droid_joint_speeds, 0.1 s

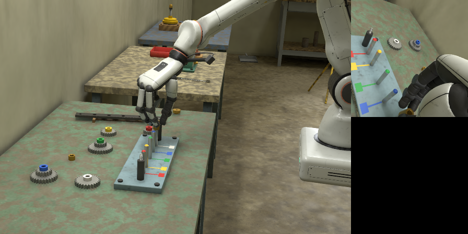R joints -5 16 109 34 39 -84, 633 154 107, 0 0 -100, 70 71 0, 10, tips 22 48 176, 33 77 177, 10 82 178, -14 61 80, -31 60 73. Torso joints 497. Base. Camera 272 1616 628, 19 -93 -32, -97 -22 5

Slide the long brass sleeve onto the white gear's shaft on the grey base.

[0.00, 0.03, 0.03, 0.07, -0.05, -0.06, 1.00, 0.000, 0.000, 0.000, 0.000, 0.000, 0.000, 0.000, 0.000, 0.000, 0.000, 0.000, 0.000, 0.000, 0.000, 0.000, 0.000, 0.000, 0.000, 0.00]
